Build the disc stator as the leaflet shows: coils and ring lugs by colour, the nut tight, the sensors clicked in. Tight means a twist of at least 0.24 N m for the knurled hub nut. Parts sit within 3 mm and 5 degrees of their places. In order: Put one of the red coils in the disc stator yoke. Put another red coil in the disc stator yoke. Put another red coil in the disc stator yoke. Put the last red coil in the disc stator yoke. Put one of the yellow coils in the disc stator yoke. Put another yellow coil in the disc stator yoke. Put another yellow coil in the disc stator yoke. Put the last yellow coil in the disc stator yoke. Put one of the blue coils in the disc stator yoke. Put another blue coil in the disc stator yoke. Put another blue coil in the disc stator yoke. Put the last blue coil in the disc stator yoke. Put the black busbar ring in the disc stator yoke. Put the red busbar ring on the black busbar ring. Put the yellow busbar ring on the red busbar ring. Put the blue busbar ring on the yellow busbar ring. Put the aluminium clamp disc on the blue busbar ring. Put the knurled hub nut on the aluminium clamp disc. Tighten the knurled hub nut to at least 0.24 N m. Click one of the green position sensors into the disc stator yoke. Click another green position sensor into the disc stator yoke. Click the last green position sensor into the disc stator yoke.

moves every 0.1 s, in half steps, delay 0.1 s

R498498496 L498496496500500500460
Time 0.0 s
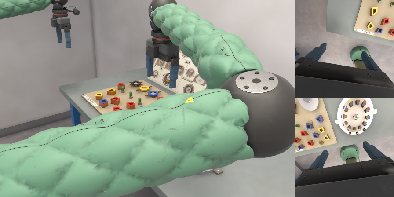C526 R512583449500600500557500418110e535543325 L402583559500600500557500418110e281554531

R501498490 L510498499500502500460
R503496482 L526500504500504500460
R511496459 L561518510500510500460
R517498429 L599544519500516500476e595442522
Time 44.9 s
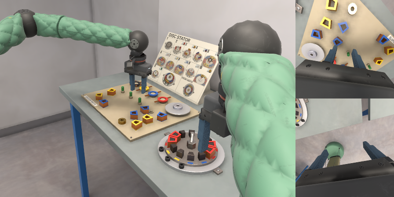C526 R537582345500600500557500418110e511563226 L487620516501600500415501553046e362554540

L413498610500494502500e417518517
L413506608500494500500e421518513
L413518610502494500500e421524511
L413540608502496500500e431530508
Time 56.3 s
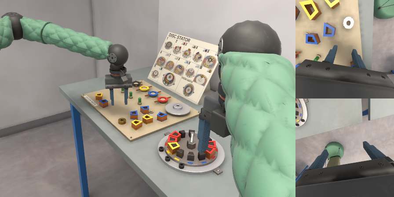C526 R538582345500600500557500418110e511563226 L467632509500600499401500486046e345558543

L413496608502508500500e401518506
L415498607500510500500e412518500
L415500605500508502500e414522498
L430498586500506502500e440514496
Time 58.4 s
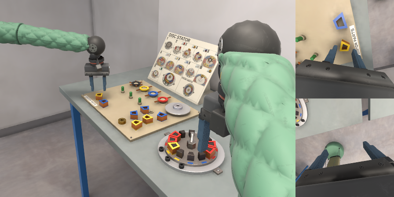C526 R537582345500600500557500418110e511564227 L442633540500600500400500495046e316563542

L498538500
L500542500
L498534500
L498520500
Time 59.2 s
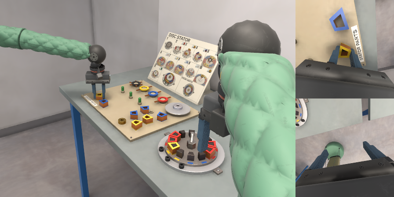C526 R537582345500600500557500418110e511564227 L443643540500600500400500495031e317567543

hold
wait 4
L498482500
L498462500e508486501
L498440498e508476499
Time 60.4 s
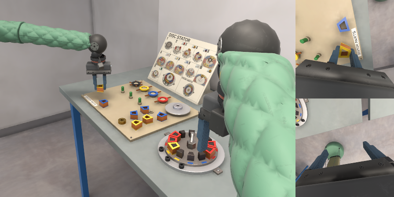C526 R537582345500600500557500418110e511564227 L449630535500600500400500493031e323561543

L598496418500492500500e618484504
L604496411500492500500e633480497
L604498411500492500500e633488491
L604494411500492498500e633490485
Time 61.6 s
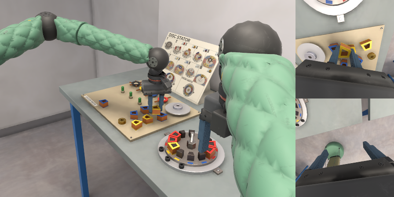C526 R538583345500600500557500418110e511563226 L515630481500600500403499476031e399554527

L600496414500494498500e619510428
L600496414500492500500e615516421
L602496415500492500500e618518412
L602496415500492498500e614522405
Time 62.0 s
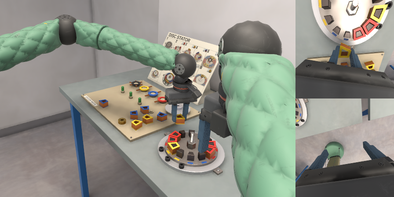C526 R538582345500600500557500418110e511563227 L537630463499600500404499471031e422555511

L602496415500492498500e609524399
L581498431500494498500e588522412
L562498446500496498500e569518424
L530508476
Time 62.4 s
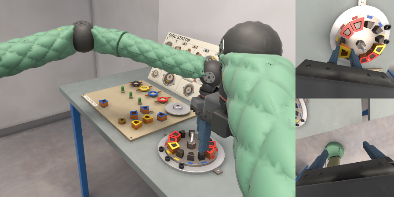C526 R538583345500600500557500418110e511563227 L555630448499600500406499467031e436557498

L509514493
L498510504
hold
hold
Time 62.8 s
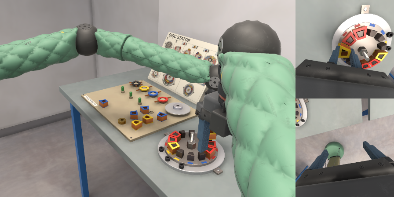C526 R538582345500600500557500418110e512563227 L557633446500600500406500466031e440559493

hold
hold
hold
L496496504
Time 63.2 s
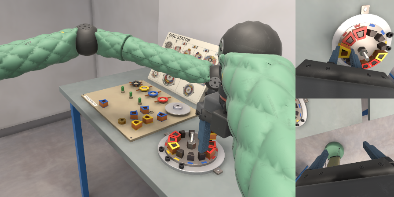C526 R538583345500600500557500418110e511563227 L558633446500600500406500466031e440559493

hold
hold
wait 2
L496496502
L494500502
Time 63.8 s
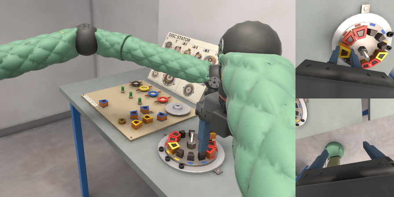C526 R538582345500600500557500418110e512563227 L557633446500600500406500466031e440559494

L494504502
L496506502
L498506500
L498508500
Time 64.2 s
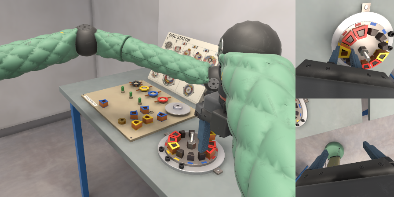C526 R538582345500600500557500418110e512563227 L557635447500600500406500466031e440560494

L496508500
L496508500
L496508500
L498508500
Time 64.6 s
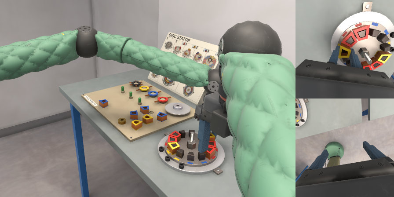C526 R538582345500600500557500418110e512563227 L557637447500600500406500466031e440561494

L498508500
L498506500
L496506500
L496506500
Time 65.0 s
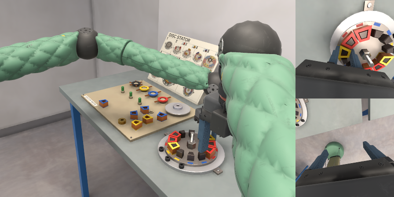C526 R538582345500600500557500418110e512563227 L557640447500600500406500466031e440563494

hold
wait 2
L498500500500500500510
L498500500500500500509
hold
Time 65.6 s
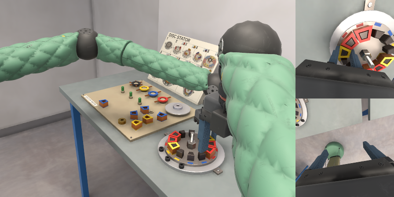C526 R538582345500600500557500418110e512563227 L557640447500600500406500466032e440563494

hold
L496486502
L496470502e509490487
L496458502e509486487
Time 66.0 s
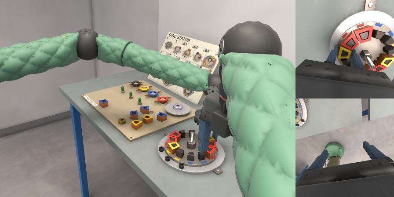C526 R538583345500600500557500418110e512563227 L557639447500600500406500466040e440562494

L496454500
L479466513500496500506
L452482535500490500500
L422494557500484500500e448494557
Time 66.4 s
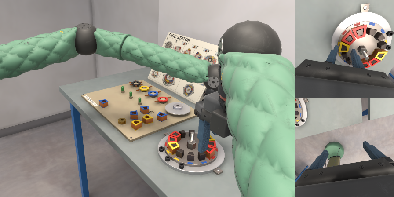C526 R538583345500600500557500418110e512563227 L554632448500600500407500464042e436558498

L401496574500478500500e425490573
L388496581500476500500e413492578
L384498583498476500500e409496576
L386498581498476500500e407498570
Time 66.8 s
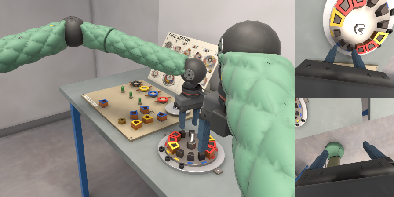C526 R537582345500600500557500418110e511563227 L534632463501600500413501450046e416554516

L384498583500476502500e403502566
L388498581500476502500e404502558
L395498577500478502500e407502550
L416498561500482502500
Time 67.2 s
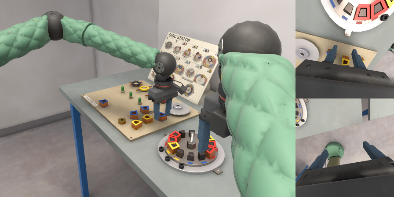C526 R538582345500600500557500418110e511563226 L511632480501600500423501436046e393552529

L445502536500488502500
L477502513
L492500505
L496498502500500500500
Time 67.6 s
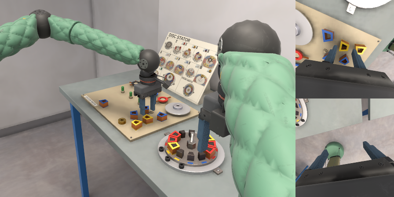C526 R538582345500600500557500418110e511563226 L502633487500600500428500431046e386553533

hold
hold
L498498502
L498502502
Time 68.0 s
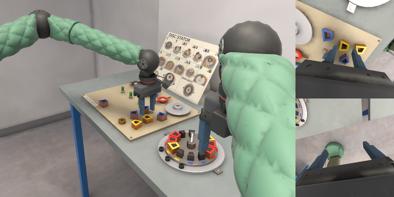C526 R538582345500600500557500418110e511563227 L501633487500600500428500431046e385553533

L498520502
L498538502
L498542502e516522497
L498534500
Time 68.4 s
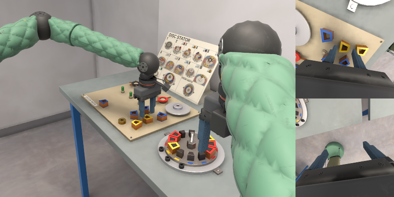C526 R538582345500600500557500418110e511563227 L501638487500600500428500431046e386556533

L496520500
L496510500500500500460
L498502500500500500460
L498500500500500500460
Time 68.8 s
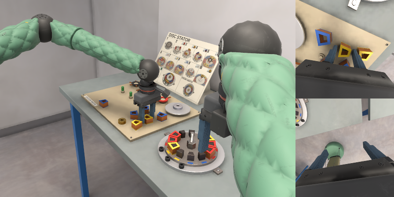C526 R538582345500600500557500418110e511563226 L501642488500600500428500431043e386557533

L498498500500500500490
L496498500500500500490
L496498500500500500490
hold
hold
L498498500
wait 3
L498482500
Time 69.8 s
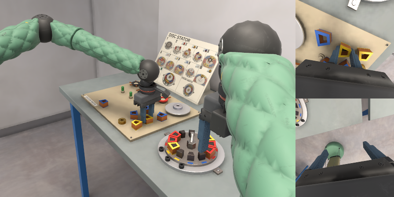C526 R538582345500600500557500418110e511563227 L501643487500600500428500431031e387557533

L498462500
L498440500
L502432496e511472491
L529448480500498498500
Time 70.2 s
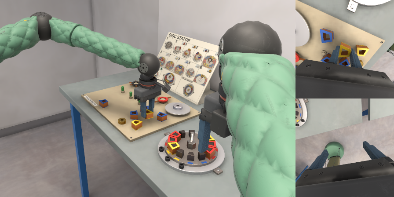C526 R538582345500600500557500418110e511563226 L502633487500600500428500431031e386553532

L561476460500496500500
L588496440500494500500e608510449
L605498431500494500500e618508436
L609498425500494498500e623510426
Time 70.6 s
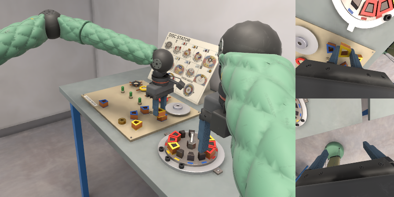C526 R538583345500600500557500418110e511563226 L519630476499600500431499428031e404552523

L611496423500492498500e620516420
L611494423500492498500e620522412
L605494429500492498500e610520409
L586496442500494498500
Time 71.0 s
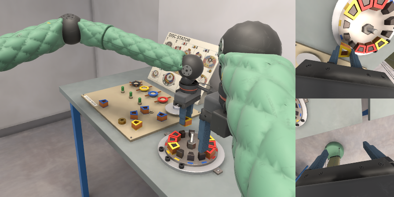C526 R538582345500600500557500418110e511563227 L543630460499600500435499424031e426553507

L563500456500496498500
L532508478
L508514495
L496510504
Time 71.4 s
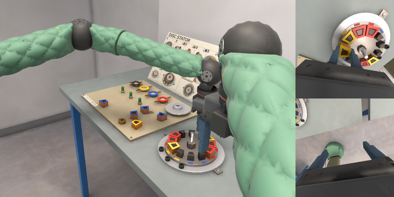C526 R538583345500600500557500418110e512563227 L552632454500600500436499423031e434556500

hold
hold
hold
L498498500
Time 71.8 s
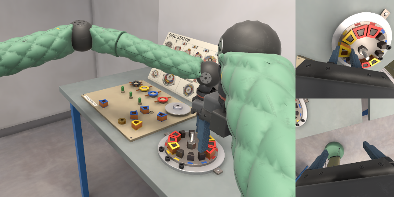C526 R538582345500600500557500418110e511563227 L552633454500600500436500423031e434557500

hold
L498498500
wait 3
L496498500
L496500502
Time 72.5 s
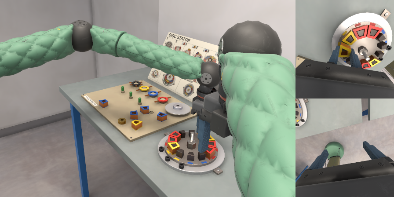C526 R538582345500600500557500418110e511563227 L552633454500600500436499423031e435557499

L496502502
L496504502
L496506500
L496508500
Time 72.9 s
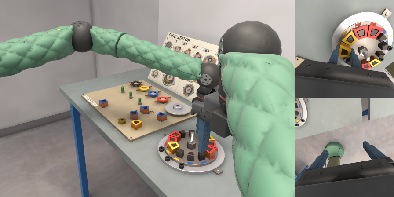C526 R538582345500600500557500418110e511563227 L552635454500600500436499423031e434558500

L498508500
L498508500e513512487
L498506500
L498506500
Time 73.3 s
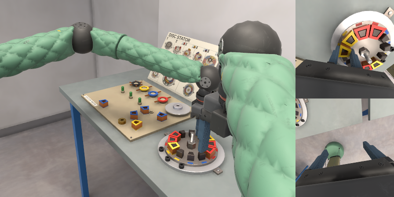C526 R538583345500600500557500418110e511563227 L552637454500600500436499423031e435558499

L498506500
L498508500
L498508500
L498508500
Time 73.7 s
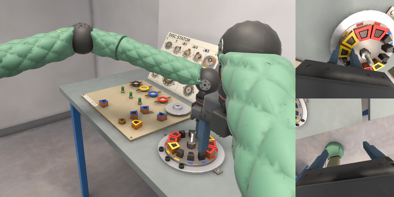C526 R538582345500600500557500418110e511563227 L552639454500600500436499423031e435560499

L498504500
L496502500
hold
hold
L498496500
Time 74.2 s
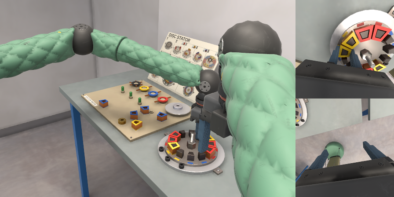C526 R538583345500600500557500418110e512563227 L552640454499600500436499423031e435560499

hold
hold
hold
L496496500
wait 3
L498496500500500500510
